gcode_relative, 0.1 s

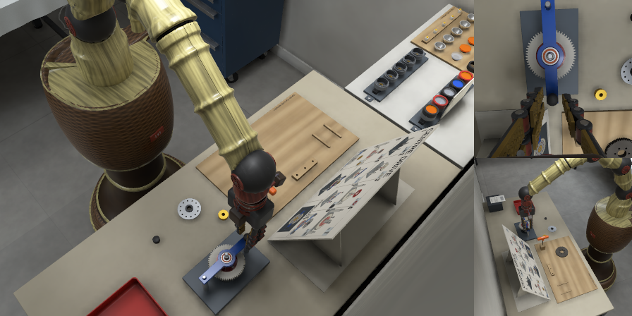R 687 -162 121, 0 -1 -100, -99 14 0, 30. Base. Camera 908 -507 1039, -34 45 -83, 79 61 1

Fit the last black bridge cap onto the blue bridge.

G91 G1 X-7.8 Y1.0 Z7.2
